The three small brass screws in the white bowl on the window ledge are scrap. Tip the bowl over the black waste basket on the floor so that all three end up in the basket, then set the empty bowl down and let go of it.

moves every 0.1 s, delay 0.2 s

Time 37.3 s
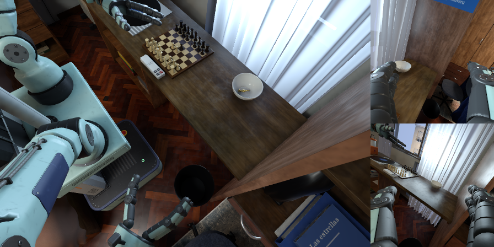C566 R482647260545510589586469460152t500408677i515590678m485590678e447558232 L462627410580507441448458425152t500592677i515409678m485409678e361547436

hold
Rt500498499i500503499m500503499
Rt500490494i500510495m500510495
Rt500480487i500520488m500520488
Rt500476482i500524484m500524484
Rt500482485i500519486m500519486
Ri500511492m500511492
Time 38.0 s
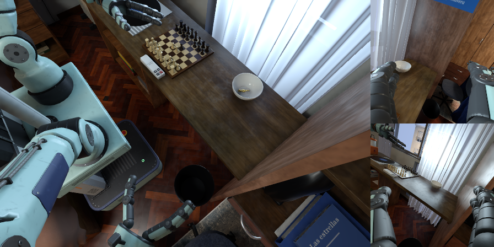C566 R482647260545510589586469460152t500390665i515608668m485608668e447558232 L462627410580507441448458425152t500592677i515409678m485409678e361547436

Rt500497497
hold
hold
R502500504t500504504i500495502m500495502
R506501510499500501500t500505505i500494503m500494503
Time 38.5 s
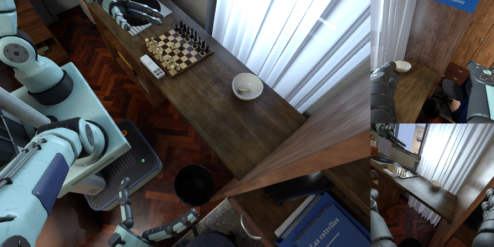C566 R482647260545510589586469460152t500381657i515619660m485619660e447558232 L462627410580507441448458425152t500592677i515409678m485409678e361547436

R513503521498499502500t500506505
R520504533497499503500t500506505i500495503m500495503
R525506541496499504500t500502501i500499500m500499500
R528507545495499505500t500507504i500495503m500495503
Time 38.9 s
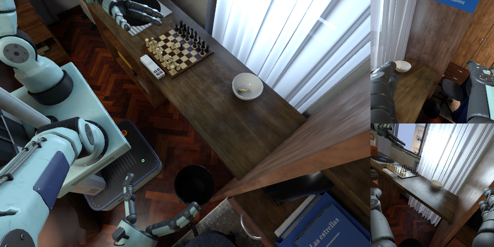C566 R485648266544512589587470461152t500386662i515613663m485613663e449556236 L462627410580507441448458425152t500592677i515409678m485409678e361547436

R530508546496499505500t500502501i500499500m500499500
R531509546496499505500t500499500i500498501m500498501
R532511545496500506500t500506504i500493504m500493504
R532511544496500507500t500516508i500486507m500486507
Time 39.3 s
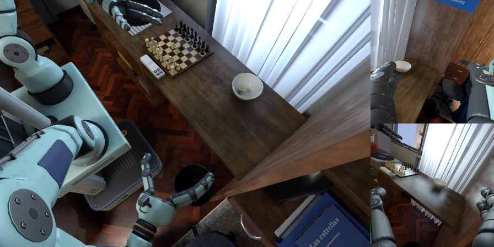C566 R498651285541519589590474465152t500391665i515610665m485610665e455553244 L462627410580507441448458425152t500592677i515409678m485409678e361547436

R532512544496500507500t500499500i500502500m500502500
R533513543496500507500t500497499i500503499m500503499
R534513543497501507500t500490495i500507497m500507497
R534513542497502507500
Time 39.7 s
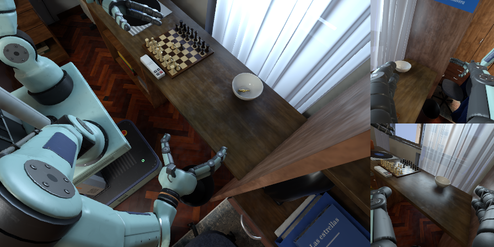C566 R511657303537527589592481467152t500396668i515605668m485605668e461554249 L462627410580507441448458425152t500592677i515409678m485409678e361547436

R534514542497502507500t500497498
R535514542496502507500e521509510
R535514542496503506500
R535513542496503506500
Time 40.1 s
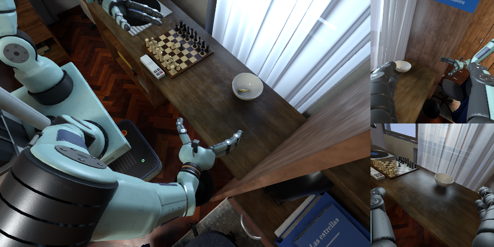C566 R524662318535532588593488466152t500390665i515608666m485608666e468556252 L462627410580507441448458425152t500592677i515409678m485409678e361547436

R535513543496503506500
R535512543495504506500
R535512542495505506500
R535511543495506505500
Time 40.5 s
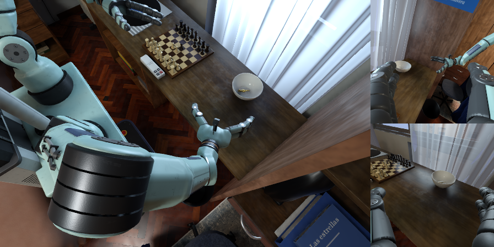C566 R540669338534541585593497464152t500390665i515608666m485608666e481562260 L462627410580507441448458425152t500592677i515409678m485409678e361547436

R535511544494506504500
R534510544493506504500
R532508541493506503500
R528506537494506502500e514510527
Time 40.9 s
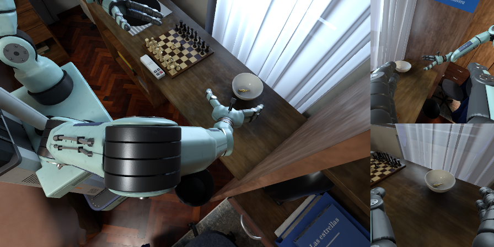C566 R553673354536548580591501458152t500390665i515608666m485608666e488566268 L462627410580507441448458425152t500592677i515409678m485409678e361547436

R522504529495505501500
R515502519496503501500
R509501510498502500500
hold
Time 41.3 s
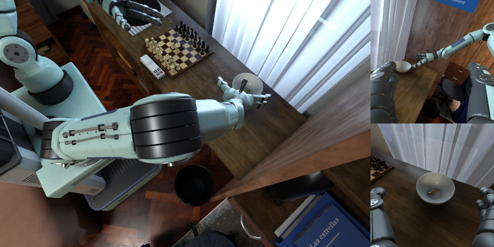C566 R565676370540557572588501452152t500390665i515608666m485608666e495571280 L462627410580507441448458425152t500592677i515409678m485409678e361547436

hold
hold
hold
R502504502t500503502i500497502m500497502
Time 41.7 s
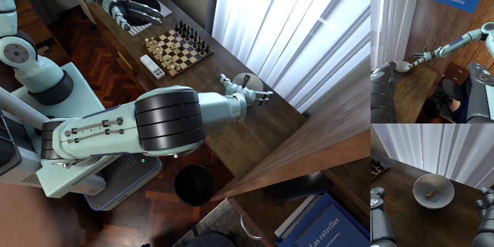C566 R567677372541557571587500451152t500390665i515608666m485608666e495571282 L462627410580507441448458425152t500592677i515409678m485409678e361547436

R504510505
R507518510t500511506i500491505m500491505
R510524514t500502502i500497502m500497502
R512527518t500502502i500496503m500496503
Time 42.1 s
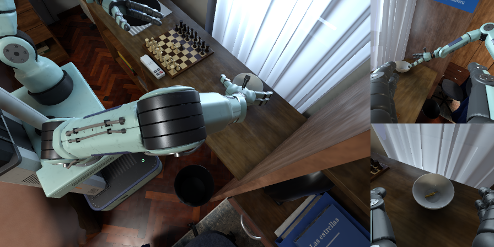C566 R567678372541557571587500450152t500392666i515607668m485607668e497572283 L462627410580507441448458425152t500592677i515409678m485409678e361547436

R512527519t500501502i500498502m500498502
R511525518t500504503i500497503m500497503
R510523517t500506504i500496503m500496503e513523514
R509519513t500505503i500495503m500495503
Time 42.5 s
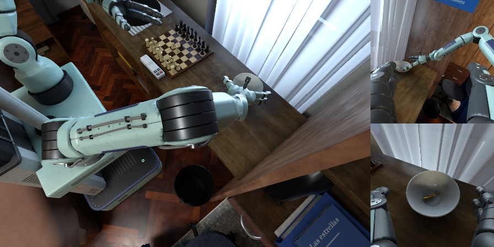C566 R573691380540557571587500451152t500397670i515601671m485601671e505584291 L462627410580507441448458425152t500592677i515409678m485409678e361547436

R507515510t500507503i500494502m500494502
R504510507t500514506i500489505m500489505
R502506504t500499500i500501500m500501500
Rt500505503i500495503m500495503
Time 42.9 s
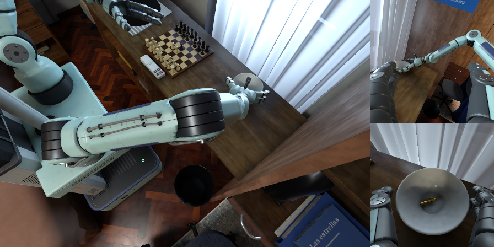C566 R576698385540557571587500451152t500405674i515595675m485595675e508591295 L462627410580507441448458425152t500592677i515409678m485409678e361547436

R501501500t500493497i500504499m500504499
Rt500495497
R500500500t500498499i500500501m500500501
Rt500502501i500494502m500494502
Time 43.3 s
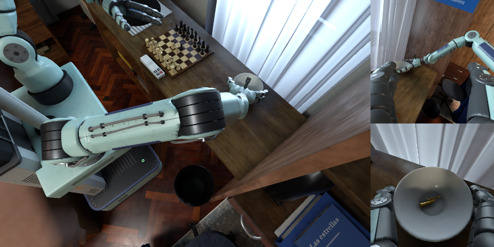C566 R576699386540557571587500451152t500407676i515592677m485592677e509592295 L462627410580507441448458425152t500592677i515409678m485409678e361547436

Ri500492502m500492502
Ri500493501m500493501
Ri500502500m500495500
Rm500495500
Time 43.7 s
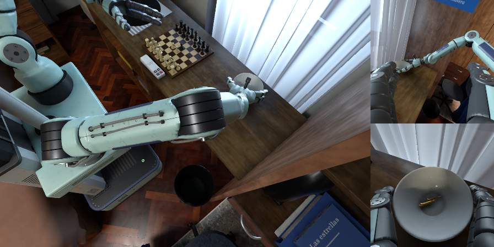C566 R576699386541557571587500450152t500405675i515590678m485589678e509592295 L462627410580507441448458425152t500592677i515409678m485409678e361547436

Rt500501501i500500501m500501500
Rt500512505i500488503m500493503
Rt500524508i500479505m500483505
Rt500532508i500474505m500474505
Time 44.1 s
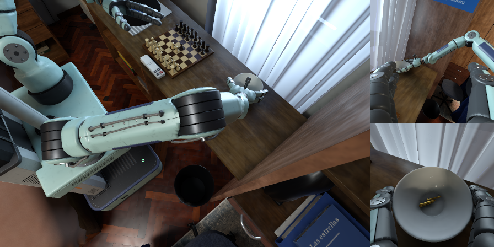C566 R576699386541557571587500451152t500406676i515590678m485586678e509592295 L462627410580507441448458425152t500592677i515409678m485409678e361547436

R500499500t500528507i500478505m500474505
R500496500m500474505
R500490500t500523506i500478505m500473505
R500482500
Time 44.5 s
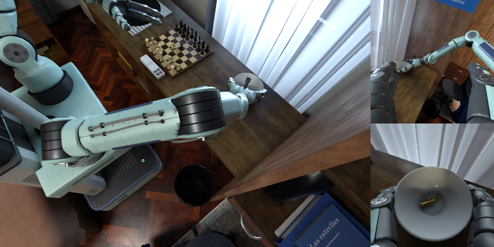C566 R576699386541557571587500450146t500415679i515584679m485583679e508591296 L462627410580507441448458425152t500592677i515409678m485409678e361547436

R500477500
R500478500
R500482500
R500489500
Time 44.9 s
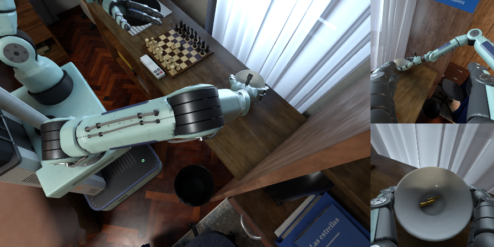C566 R577691386541557571587500450146t500415679i515584679m485583679e506586294 L462627410580507441448458425152t500592677i515409678m485409678e361547436

hold
hold
hold
R499499500
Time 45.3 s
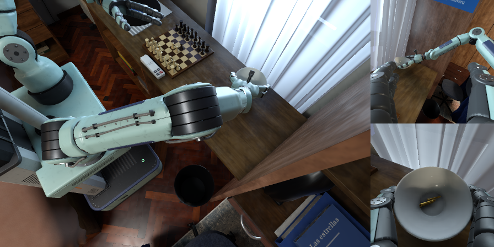C566 R577689386541557571587500450146t500415679i515584679m485583679e505585293 L462627410580507441448458425152t500592677i515409678m485409678e361547436

R497499497e500500495
R493499492
R487499481501499500500
R478498470501498501500
R472497461501499501500
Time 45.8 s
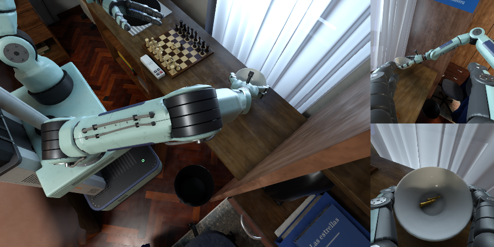C566 R575689384541557571587500451146t500415679i515584679m485583679e504583290 L462627410580507441448458425152t500592677i515409678m485409678e361547436

R467496458502499501500t500522506i500477505m500473505
R466496457e485484470
R466496456502499500500
R465495456
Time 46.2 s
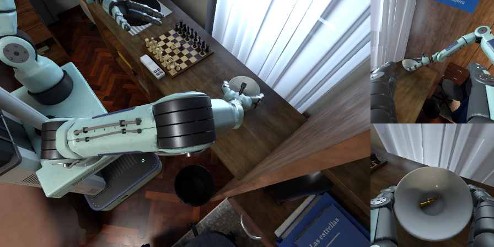C566 R565688370539556573587502452146t500414678i515584679m485583679e500577283 L462627410580507441448458425152t500592677i515409678m485409678e361547436

R464496457
R464496458502500500500
R465497457
R465499457502500500500e482491473
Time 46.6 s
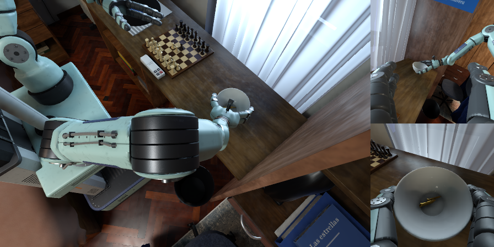C566 R550686352539555574588502452146t500414678i515583679m485583679e493570271 L462627410580507441448458425152t500592677i515409678m485409678e361547436

R464501457502501500500e483494473
R464503457e484496475
R464506458501501500500
R464511459501502500500
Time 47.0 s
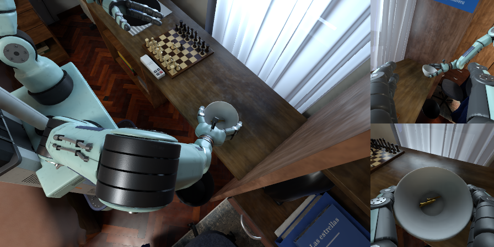C566 R535686334541553575587503451146t500414678i515583679m485583679e485566261 L462627410580507441448458425152t500592677i515409678m485409678e361547436

R465516460502503500500
R467522462502504501500
R468528465501504501500
R471533469500504501500
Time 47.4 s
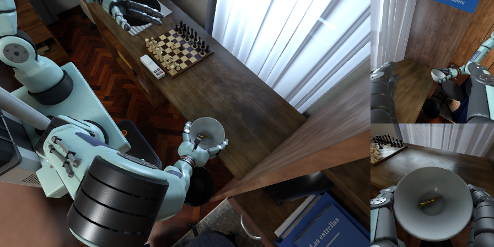C566 R520690317543551574585503448146t500414678i515583679m485583679e481567251 L462627410580507441448458425152t500592677i515409678m485409678e361547436

R474539473500505502500e506542466
R477544478501506502500e509550467
R480547483500506503500e508555471
R484550488500506503500e509557476
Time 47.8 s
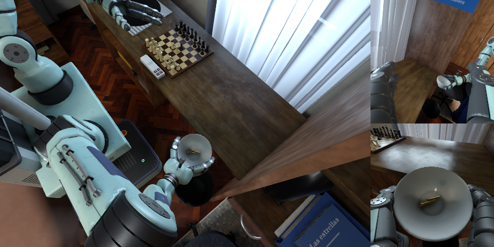C566 R507706303548551571581505441146t500414678i515583679m485583679e484587234 L462627410580507441448458425152t500592677i515409678m485409678e361547436

R487551492500506503500e508561481
R489553495499506504500t500522505m500472505e507561487
R491553498499506504500e505558490
R493553501500507504500
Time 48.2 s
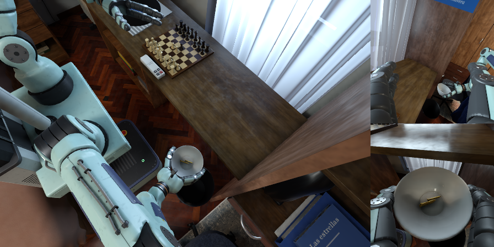C566 R501728298552552567575509435146t500414678i515583679m485583679e487612225 L462627410580507441448458425152t500592677i515409678m485409678e361547436

R495553503500507505500
R497553504501507506500
R498553506501508506500
R499553506502509507500e497553507
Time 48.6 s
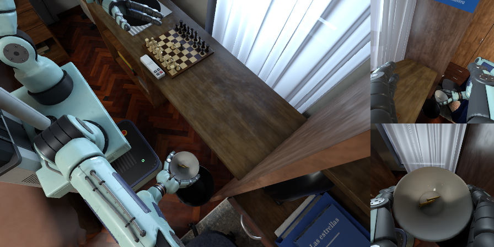C566 R498751299555555563568514428145t500415678i515582679m485582679e489637225 L462627410580507441448458425152t500592677i515409678m485409678e361547436

R500552506503510508500
R500548505504511510500
R500543506506512512500
R501534504506511512500
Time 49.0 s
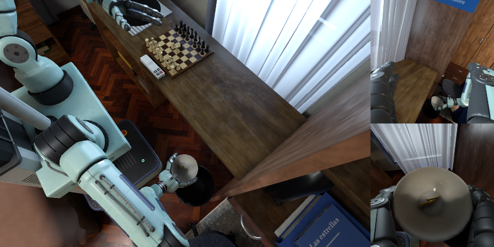C566 R498773301557558558556524421145t500415678i515582679m485582679e488658229 L462627410580507441448458425152t500592677i515409678m485409678e361547436

R501525502506510511500
R501515500505508509500e498509503
R501508500503505506500
R500503500501503503500
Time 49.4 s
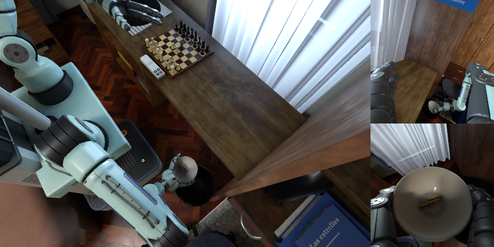C566 R499787303557562555538539416145t500415678i515583679m485582679e487667232 L462627410580507441448458425152t500592677i515409678m485409678e361547436

hold
hold
hold
hold
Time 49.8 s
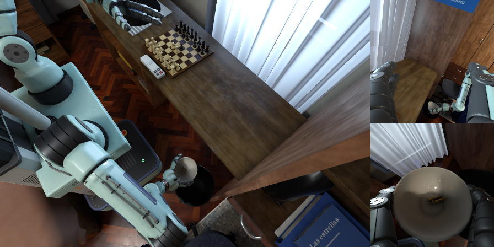C566 R499789303556563554533543416145t500415678i515583679m485582679e487667233 L462627410580507441448458425152t500592677i515409678m485409678e361547436

R501503499501502503500t500520506i500477505
R501506498503504506500
R502509497505507509500
R503510496507510512500
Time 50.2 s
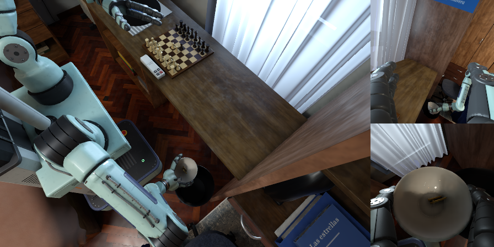C566 R499790302556564553531544416145t500414678i515582679m485582679e487667233 L462627410580507441448458425152t500592677i515409678m485409678e361547436

R504508497508511513500
R505506497509511513500
R504503497510511513500
R504501498510511513500
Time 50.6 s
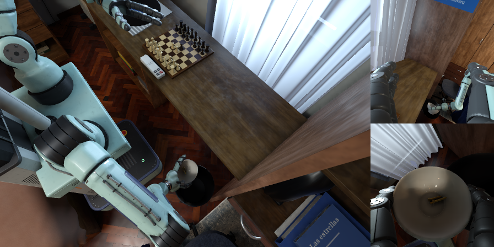C566 R501794301552567553511557418146t500413678i515582679m485581679e488668234 L462627410580507441448458425152t500592677i515409678m485409678e361547436

R504499498511511512500e497496494
R505497498511511512500e495497492
R504496497512510511500e495497492
R505495497513510510500e495498493
